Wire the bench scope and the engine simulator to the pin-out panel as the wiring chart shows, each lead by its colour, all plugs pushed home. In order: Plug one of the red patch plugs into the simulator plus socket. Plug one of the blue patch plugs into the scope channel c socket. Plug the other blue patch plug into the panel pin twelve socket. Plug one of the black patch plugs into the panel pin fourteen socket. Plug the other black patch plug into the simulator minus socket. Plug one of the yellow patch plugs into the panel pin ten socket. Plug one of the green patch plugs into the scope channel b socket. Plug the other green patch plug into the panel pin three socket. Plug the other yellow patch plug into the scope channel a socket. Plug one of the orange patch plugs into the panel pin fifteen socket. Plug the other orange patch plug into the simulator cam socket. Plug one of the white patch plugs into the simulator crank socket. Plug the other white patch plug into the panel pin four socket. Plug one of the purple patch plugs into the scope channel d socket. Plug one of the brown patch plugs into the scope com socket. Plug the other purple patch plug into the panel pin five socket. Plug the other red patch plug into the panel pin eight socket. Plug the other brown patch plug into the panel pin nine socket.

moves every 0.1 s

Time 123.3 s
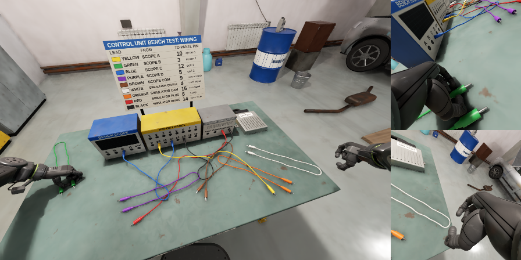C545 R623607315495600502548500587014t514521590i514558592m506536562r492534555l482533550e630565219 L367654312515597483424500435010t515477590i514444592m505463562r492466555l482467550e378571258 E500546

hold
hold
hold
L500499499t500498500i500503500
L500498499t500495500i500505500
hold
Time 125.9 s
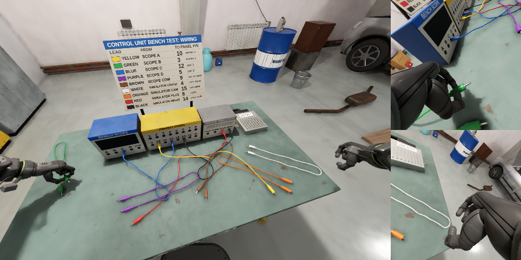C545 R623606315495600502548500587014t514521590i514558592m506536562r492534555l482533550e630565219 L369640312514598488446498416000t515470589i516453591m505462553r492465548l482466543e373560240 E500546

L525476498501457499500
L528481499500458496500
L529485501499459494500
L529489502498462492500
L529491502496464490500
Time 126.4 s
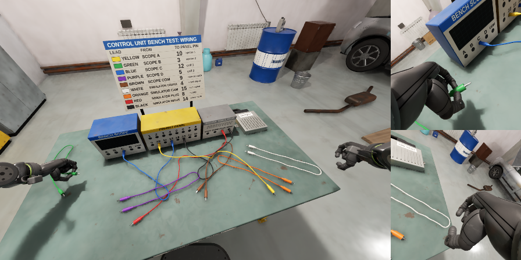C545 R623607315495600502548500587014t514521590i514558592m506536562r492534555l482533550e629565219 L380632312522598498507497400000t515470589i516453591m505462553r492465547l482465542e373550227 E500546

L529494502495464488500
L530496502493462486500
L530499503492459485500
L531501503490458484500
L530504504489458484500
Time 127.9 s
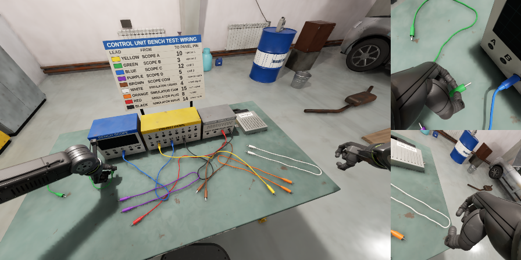C545 R623607315495600502548500587014t514521590i514558592m506536562r492534555l482533550e629565219 L412644322548580537579443522000t515470589i516453591m505462553r492465547l482465542e375568250 E500546

L498501506
hold
hold
hold
hold
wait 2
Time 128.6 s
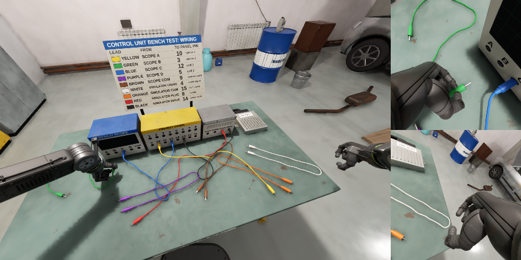C545 R623607315495600502548500587014t514521590i514558592m506536562r492534555l482533550e629565219 L411645324548580537579443523000t515470589i516453591m505462553r492465547l482465542e376568252 E500546

L499499499
hold
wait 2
L498500507500499500500
L496501516499498500500
L493502524
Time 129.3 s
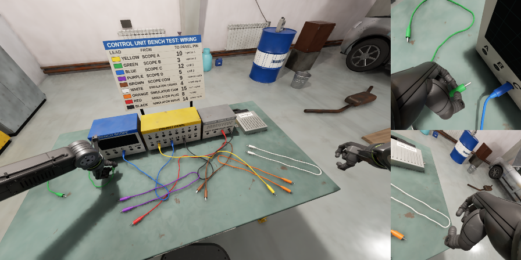C545 R623607315495600502548500587014t514521590i514558592m506536562r492534555l482533550e629565219 L410645327547580537578443524000t515470589i516453591m505462553r492465547l482465542e376569253 E500546

L493502527499499499500
L493501524
L494500520500499500500
L495499515
L497499511e504500510
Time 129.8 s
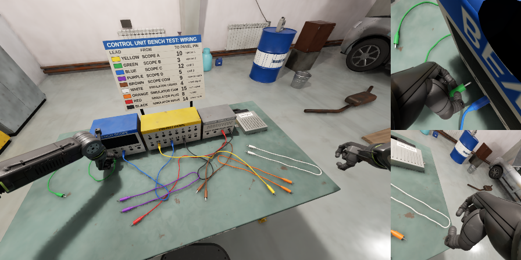C545 R623607315495600502548500587014t514521590i514558592m506536562r492534555l482533550e629565219 L407645337547580537578442526000t515470589i516453591m505462553r492465547l482465542e379573260 E500546

L497499507
L498499506
L498500505
L499499506
L499499506
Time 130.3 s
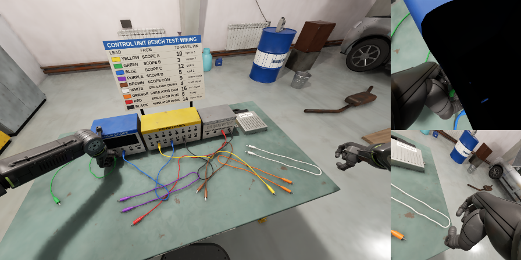C545 R623607315495600502548500587014t514521590i514558592m506536562r492534555l482533550e629565219 L406646340547580537578442526000t514470589i516453591m505462553r492465547l482465542e380573262 E500546

L499499506
L499499505
hold
hold
hold
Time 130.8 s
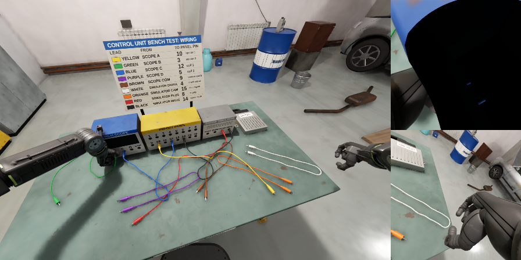C545 R623607315495600502548500587014t514521590i514558592m506536562r492534555l482533550e629565219 L406646341547580537578443526000t514470589i516453591m505462553r492465547l482465542e381573264 E500546

L500499503
L500499505
L500498506
L500498506
L500499507t506480487i505520484r499499500
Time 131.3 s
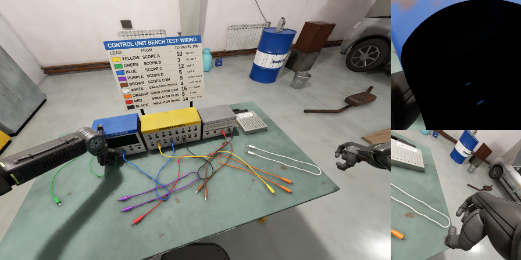C545 R623607315495600503548500587014t514521590i514558592m506536562r492534555l482533550e629565220 L406646342547580537578443526000t514470589i516452591m505462553r492465547l482465542e381574265 E500546

L500499507
L500498508
L499498508
Lt504480487i505520485
L499499506
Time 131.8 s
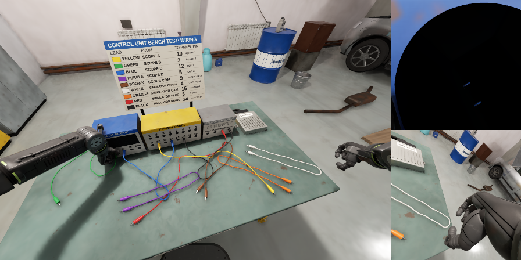C545 R623607315495600502548500587014t514521590i514558592m506536562r492534555l482533550e629565219 L406646343547580537578443526000t514470589i515452591m505462553r491464547l482465542e382574265 E500546

L499499506
L500499506
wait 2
L500499502t503489494i503512493
L500499498500501500500t501500500i500501500
Lt500501500i500499500
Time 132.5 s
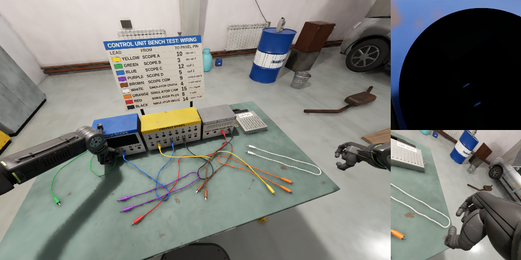C545 R623607315495600502548500587014t514521590i514558592m506536562r492534555l482533550e629565219 L406645343547580537578443526001t513470589i515451592m505462553r491464547l482465542e381574265 E500546

L500499498t500502500i500499500
L498495495t500502500i500499500
L496490490500501500500t500503500i500499500
L494481481498506499500t500508501i499492499m500501503r500502502l500501503
L494474472496513497500t501506501m500501506r500501503
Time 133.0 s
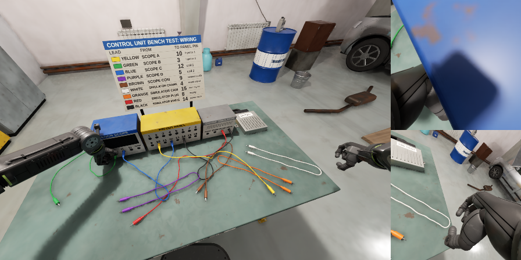C546 R623607315495600502548500587014t514521590i514558592m506536562r492534555l482533550e629565218 L404642340548580535578443524007t512475589i515448592m505463553r491464548l482465543e379571261 E500546

L497466460494520496500i499495500m500501506r500502506l501501505
L501462451493524495500m500500505l501501503
L504464451494523496500m500500504r500500503l500500501
L505471459494519496500t501500500r500500502l500500501
L504482475496512497500l500500501
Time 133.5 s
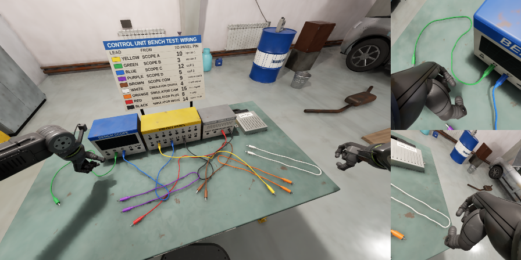C545 R623607315495600502548500587014t514521590i514558592m506536562r492534555l482533550e629565219 L405628321559579512580440505013t514479590i514442592m505464562r491466554l482467547e374561247 E500546

Lr500500502
L501498497499503499500l500500501
Ll500500501
hold
L500499497501500499500l501500501
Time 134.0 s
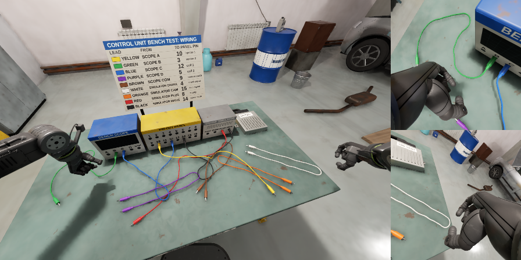C545 R623607315495600502548500587014t514521590i514558592m506536562r492534555l482533550e629565219 L406626318561579507579438501013t514478590i514442592m505464562r491466555l482467549e374560245 E500546

L499495491509500497500
L499491483516500495500
L499493472514500496500
L500499464505500498500
L501504466493500502500
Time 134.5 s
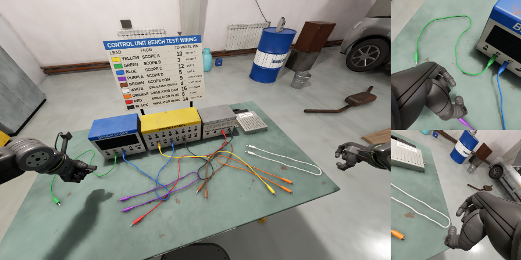C545 R623607315495600502548500587014t514521590i514558592m506536562r492534555l482533550e629565219 L406624310564574518576436492013t514478590i514442592m505464562r491466556l482467550e373553232 E500546

L501506474485500504500
L500504485486500504500
L500502493
hold
hold
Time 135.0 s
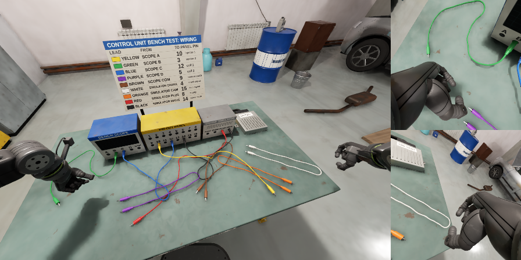C545 R623607315495600502548500587014t514521590i514558592m506536562r492534555l482533550e629565219 L406626303561579507579438502013t514478590i514442592m505464562r491466556l482467550e373553232 E500546

hold
B499499500
B494492501
B487481502
B480472503
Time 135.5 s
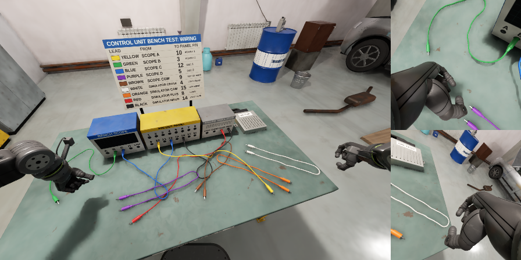C546 R624606314496600502548500587014t514521590i514558592m506536562r492534555l482533550e631565217 L407626302562578506578438502013t514478590i514442592m505464562r491466556l482467550e375552231 E500546

B480472503
B486480503
hold
hold
hold
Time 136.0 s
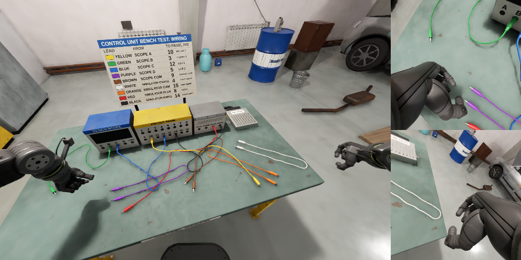C545 R622607315495600503548500588014t514521590i514558592m506536562r492534555l482533550e628565220 L405625303561579507579439502013t514478590i514442592m505464562r491466556l482467550e372553233 E500546

hold
hold
hold
hold
hold
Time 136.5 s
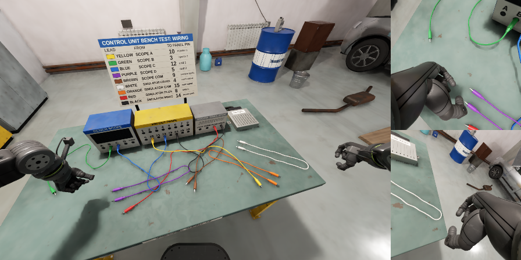C545 R623607315495600502548500587014t514521590i514558592m506536562r492534555l482533550e629565219 L406625303561579507579439502013t514478590i514442592m505464562r491466556l482467550e372553233 E500546

hold
hold
hold
E501500
E513500
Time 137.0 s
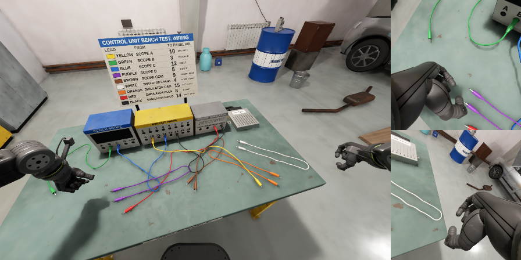C545 R623607315495600502548500587014t514521590i514558592m506536562r492534555l482533550e629565219 L406626303561579507579438502013t514478590i514442592m505464562r491466556l482467550e373553233 E500546

E531500
E543500
E537500
hold
hold
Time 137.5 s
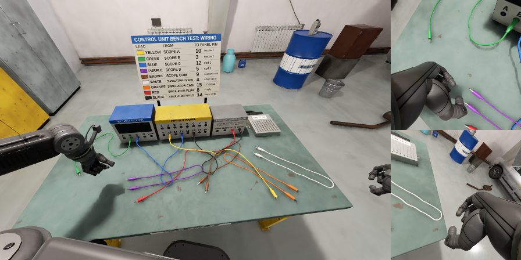C545 R635607294496600503562500578014t514521590i514558592m506536562r492534555l482533550e626565198 L419626317562579497578438489013t514478590i514442592m505464562r491466556l482467550e375553253 E509546

hold
hold
hold
hold
L491499505501511503500
L482499511502524507500
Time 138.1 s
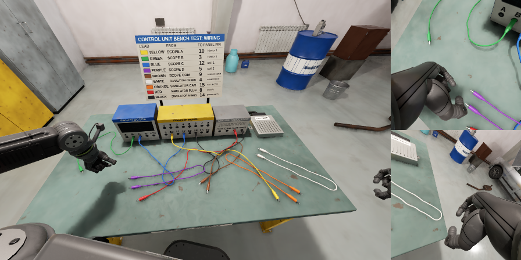C545 R636607293496600503563500578014t514521590i514558592m506536562r492534555l482533550e625565197 L419625319560580492578440482013t514478590i514442592m505464562r491466556l482467550e375553255 E510546

L470501517504536510500
L463503521507542512500
L459506523509546512500
L459507522511547511500
L458509522512548510500
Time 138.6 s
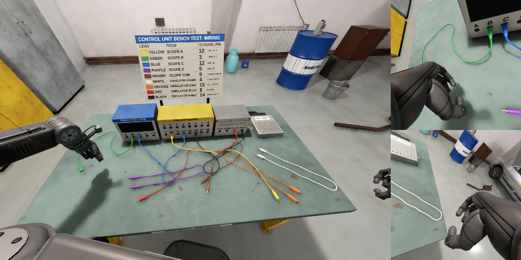C545 R636607293496600503563500578014t514521590i514558592m506536562r492534555l482533550e626565197 L401628328532590470556457430013t514478590i514442592m505464562r491466556l482467550e375554257 E510546

L457509521514547508500
L457511520515547506500
L457512519516547504500
L458514518516547501500
L458515518515546499500
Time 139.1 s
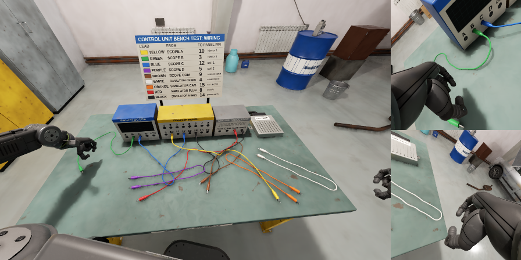C545 R636607293496600503563500578014t514521590i514558592m506536562r492534555l482533550e626565197 L382634337506597477494477403013t514479590i514442592m505464562r491466556l482467550e375554257 E510546

L459518517515544497500
L460520517515543496500
L468522513514539495500
L479522508512535495500
L489516503508524496500
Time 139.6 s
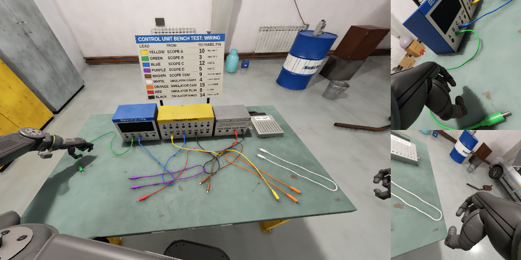C545 R636607293496600503563500578014t514521590i514558592m506536562r492534555l482533550e626565197 L368644343505600493438498422013t514479590i514442592m505464562r491466556l482467550e380566269 E510546

hold
L499502499
hold
hold
L497501487500501501500
